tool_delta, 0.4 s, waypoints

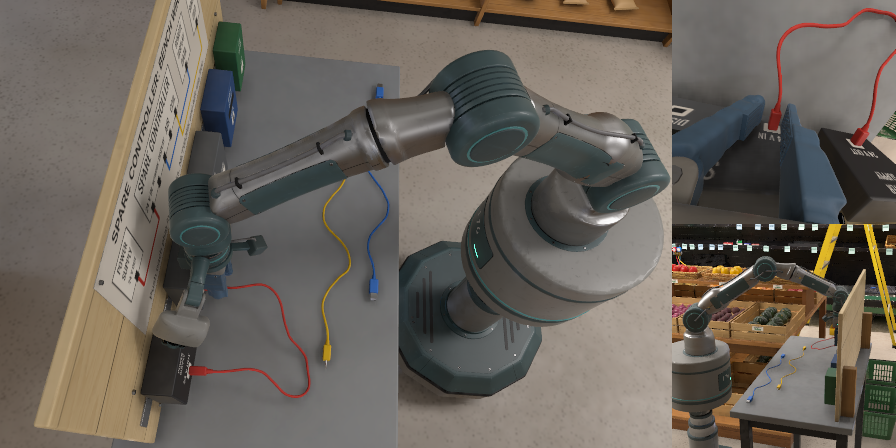R -130 858 271, -1 99 -10, -6 -10 -99, 25. Base. Camera 1801, 8 90 42, 100 -8 0

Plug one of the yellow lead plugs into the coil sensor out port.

R545460469498496525497 B500500500
